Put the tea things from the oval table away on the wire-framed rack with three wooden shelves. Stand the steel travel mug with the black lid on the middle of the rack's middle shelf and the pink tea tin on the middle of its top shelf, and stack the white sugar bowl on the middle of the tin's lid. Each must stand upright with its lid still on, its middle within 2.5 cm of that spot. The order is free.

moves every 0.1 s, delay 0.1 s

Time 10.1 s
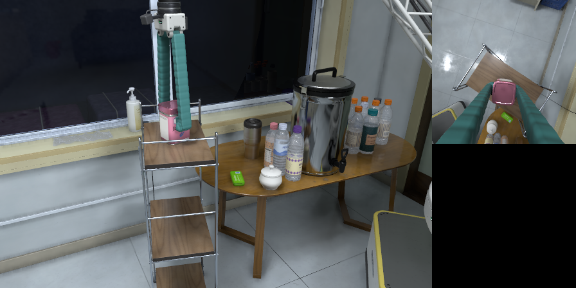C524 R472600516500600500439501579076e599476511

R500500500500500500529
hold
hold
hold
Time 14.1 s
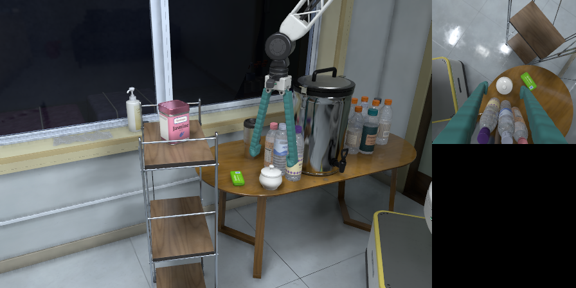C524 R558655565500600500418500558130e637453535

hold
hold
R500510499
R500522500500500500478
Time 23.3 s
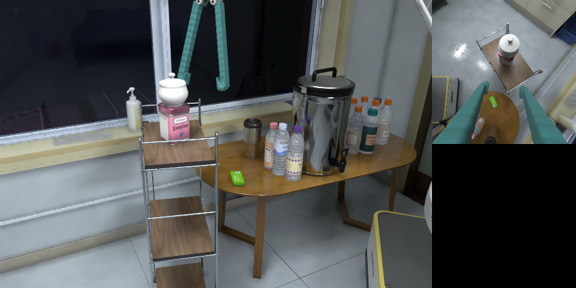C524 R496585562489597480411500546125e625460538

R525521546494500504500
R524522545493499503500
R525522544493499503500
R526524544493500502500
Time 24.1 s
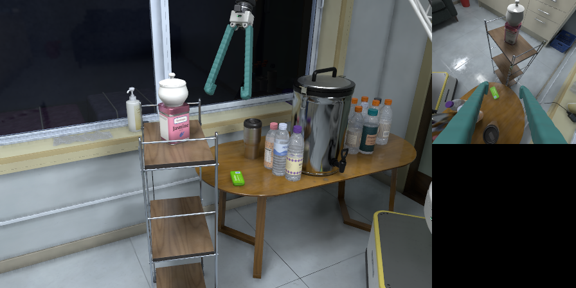C524 R517603597480588458410501545125e634465569

R528525541492500504500
R529525541492500504500
R528526541492500504500
R527526541492499504500
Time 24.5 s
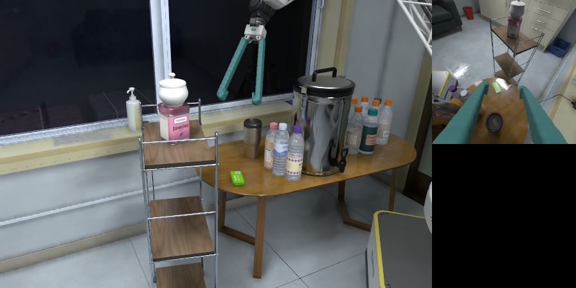C524 R530615617473580446411500545125e637473587

R526527541493499503500
R525526542493499502500
R525525543494499502500
R526526543494500503500
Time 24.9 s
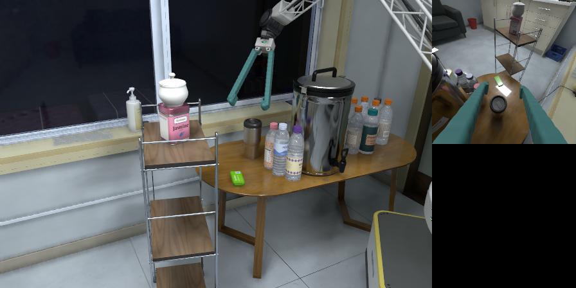C524 R539625633471573438410501543125e639486608

R526524541494500503500
R526522539495500502500
R525520535496500502500
R522516528497501502500
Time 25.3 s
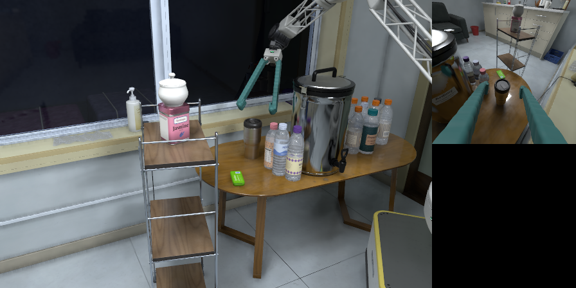C524 R552635651468566432410501544125e643500625

R517515521498501502500
R509512508499500501500
R502510499499500500500
R498505496500500500500
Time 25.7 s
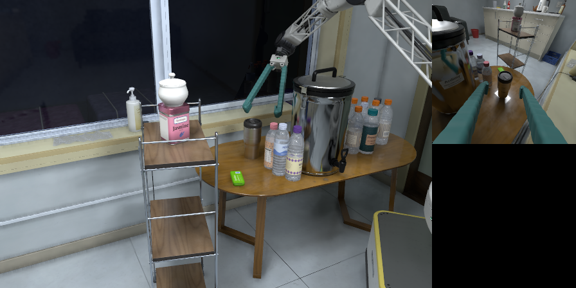C524 R555640654466564431410500544125e645505631

hold
hold
hold
R497506493
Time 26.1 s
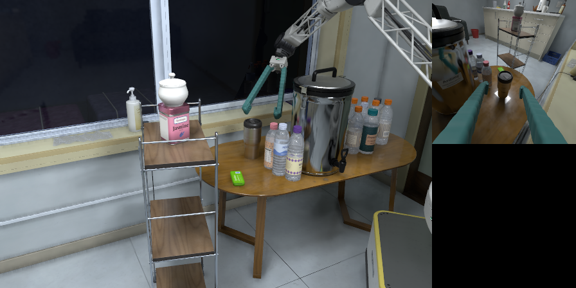C524 R555640654466564431410500544125e645505631

R494514486
R489522478
R487525473500500500475
R486528470
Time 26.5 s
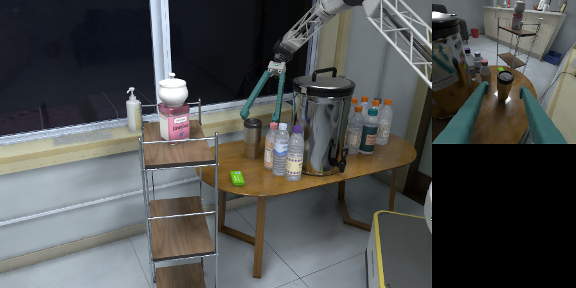C524 R550648645466564431410500544125e641506629

R486527471
R488523475
R490519480
R492515484
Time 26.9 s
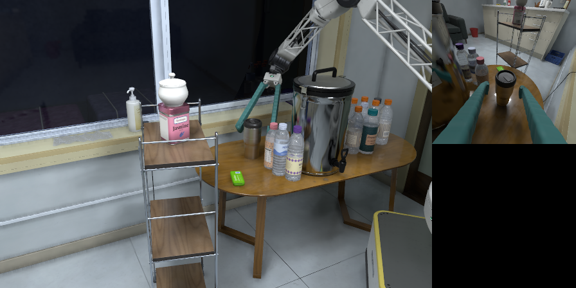C524 R545658635466564431410500544113e636507627

R494511488
hold
R499501498
hold
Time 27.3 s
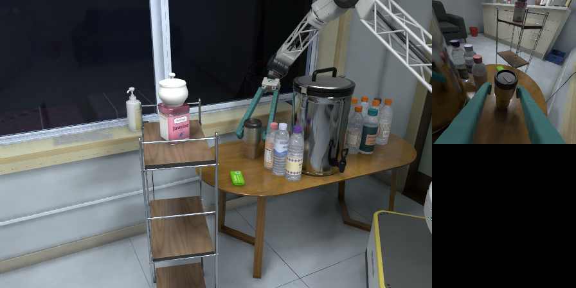C524 R544661631466564431410500544100e634507626

R500500500500500500460
R500499500500500500460
R500500500500500500460
hold
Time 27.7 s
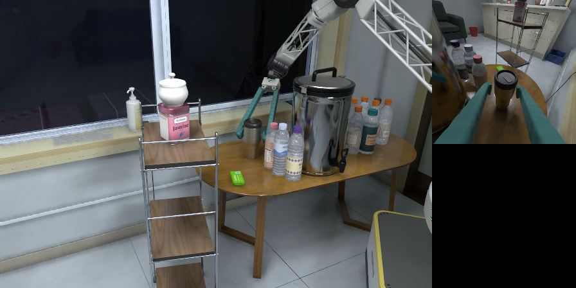C524 R544661631466564431410500544093e634507626

R500500500500500500462
hold
hold
hold
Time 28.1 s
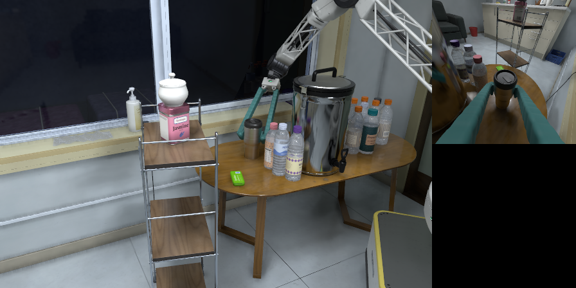C524 R544661631466564431410500544080e634507626

hold
hold
R500496500
R500489500
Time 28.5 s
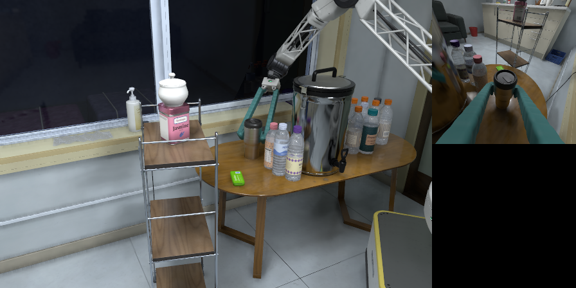C524 R544660631466564431410500544080e634507625

R500481500
R500477500
R500476500
R500478500
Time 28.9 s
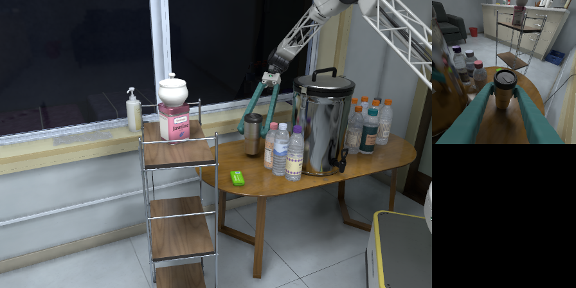C524 R544651631466564431410500544080e636502622

R500485500
R500493500
hold
hold
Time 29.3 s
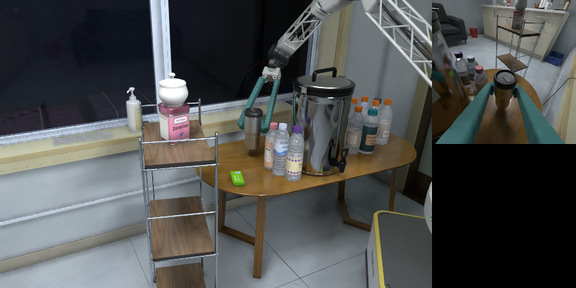C524 R544649631466564431410500544080e637501621

R491499493
R480498485
R471498473
R468498465
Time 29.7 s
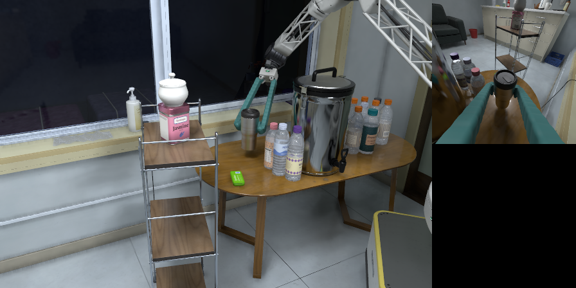C524 R536648625467564431410500544080e632500618

R471497456
R477496452
R484496448
R488497446500501500500
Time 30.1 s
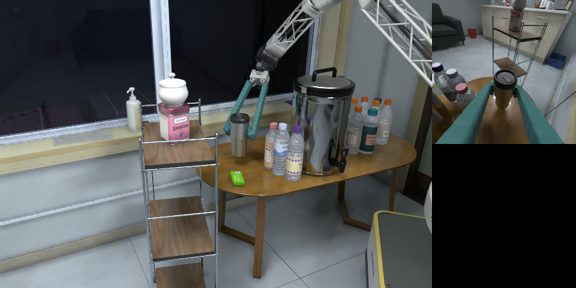C524 R526648605466564431410500544080e626494607

R492497446
R493498445
R494498445
R494499445
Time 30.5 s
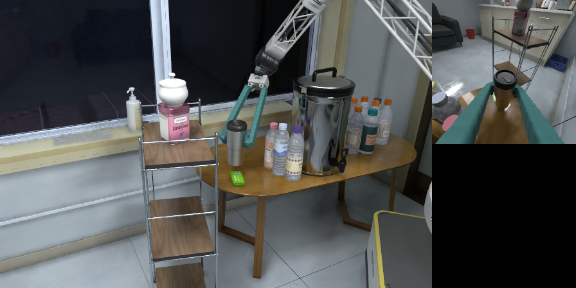C524 R522647579466565432411500545080e623486593

R492499446500500500500
R490500446
R488501447499501500500
R485503448499502500500
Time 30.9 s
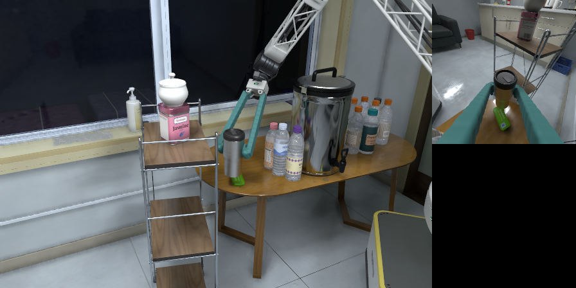C524 R517648556465565432411500546080e620480580

R480505450499505500500
R475506452500507501500
R469508456500512501500
R465511461500516500500
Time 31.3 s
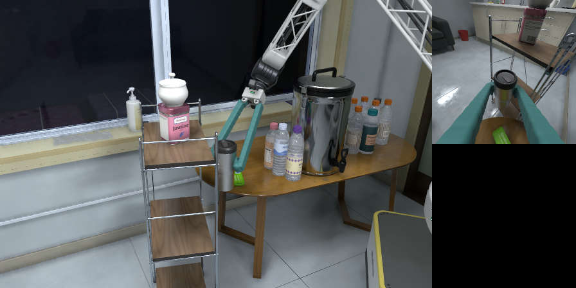C524 R506651536456564437418500557080e615477568

R461513466500518500500
R457515470500518501500
R455515473500517501500
R455516476500515500500
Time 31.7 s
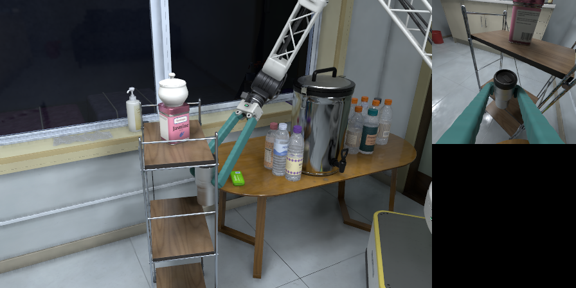C524 R488658523443565449434500575080e608477554

R458515479500513500500
R461514482500511501500
R469512487500508502500
R477512491500505501500
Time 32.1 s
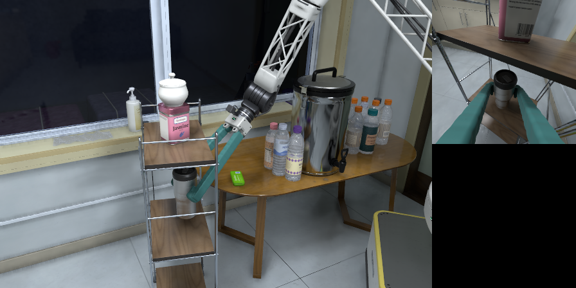C524 R473665516437565458444500583080e599482544

R487514496500503501500
R495515499
R500512501
R501508501
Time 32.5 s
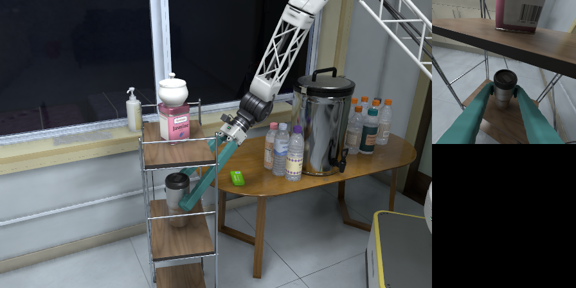C524 R471670516435564459446500584080e594487543

hold
R500501500
hold
hold
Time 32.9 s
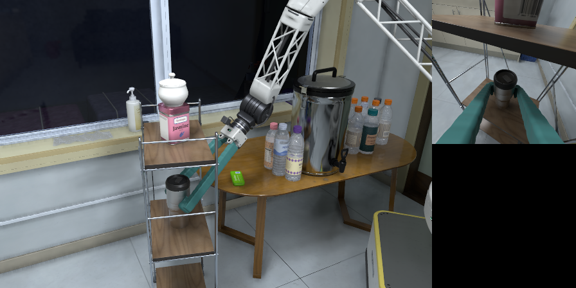C524 R471670516435564458446500584080e593487543

R500499500500500500500
hold
hold
hold
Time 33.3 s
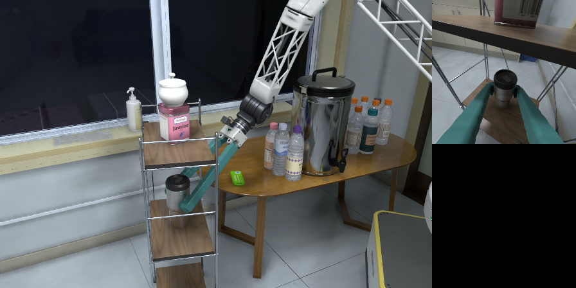C524 R471670516436564458446500584080e593487543

R500500500500500500529
hold
hold
hold
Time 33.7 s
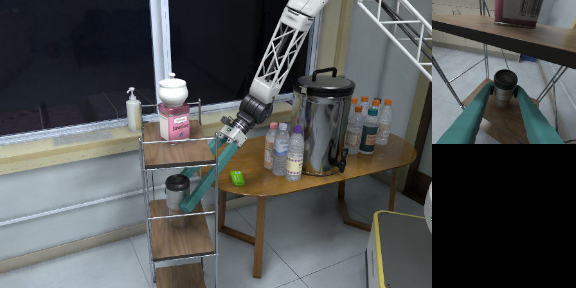C524 R471671516436564458446500584089e593487543

hold
hold
hold
hold
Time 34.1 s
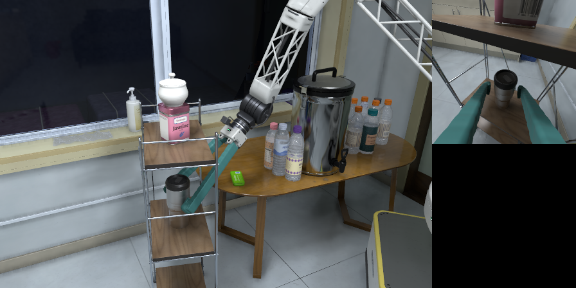C524 R471671516436564458446500584109e593487543

R502498501500500500516
R508492505
R516485509
R523478513
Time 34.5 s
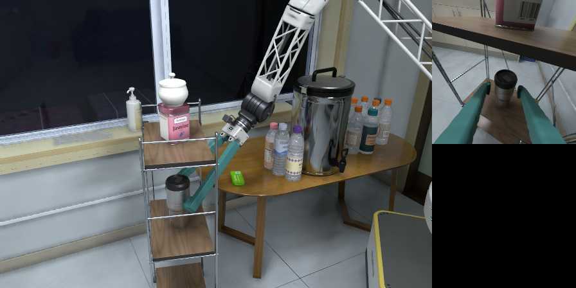C524 R476666518435564459446500584114e597484544

R529474515
R533469515
R535470512
R535472510
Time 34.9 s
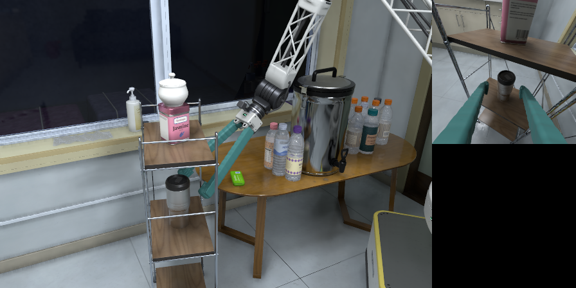C524 R488655524435564459447500584125e610473546

R532475507
R527478506
R522482504
R516487503
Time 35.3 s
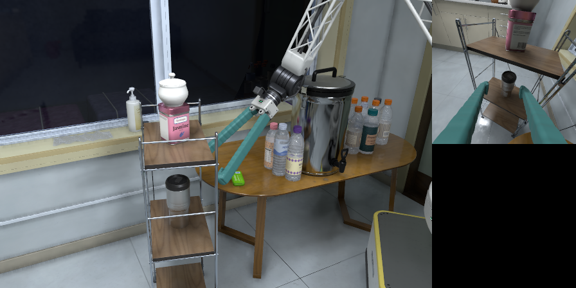C524 R500645526435564459446500584125e622464546

R512491502
hold
hold
hold
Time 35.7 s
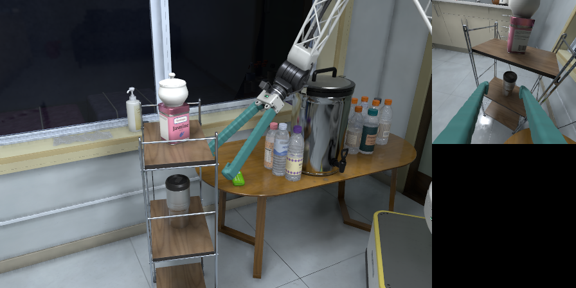C524 R503644527435564459446500584125e625462546

hold
hold
hold
hold
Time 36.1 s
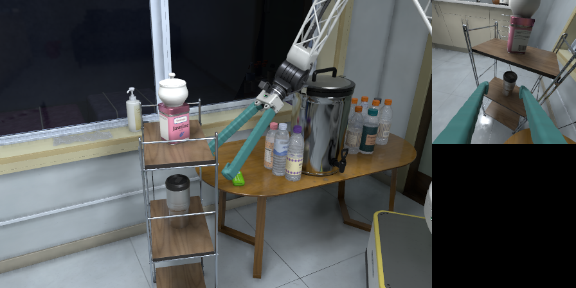C524 R502644527436564458446500584125e625462546

hold
hold
hold
hold
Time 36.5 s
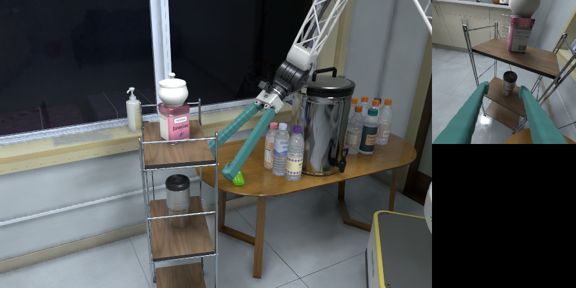C524 R502644527436564458446500584125e625462546

hold
hold
hold
hold
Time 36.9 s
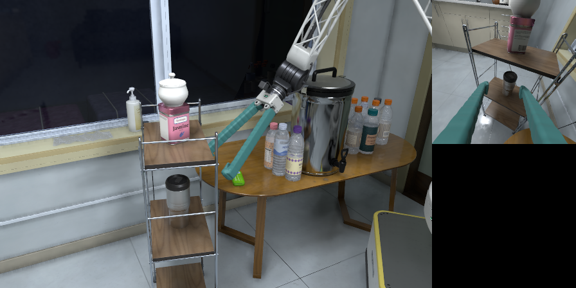C524 R502644527436564458446500584125e625462546

hold
hold
hold
hold
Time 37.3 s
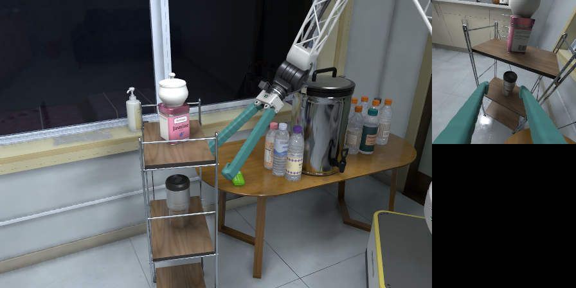C524 R502644527436564458446500584125e625462546

done
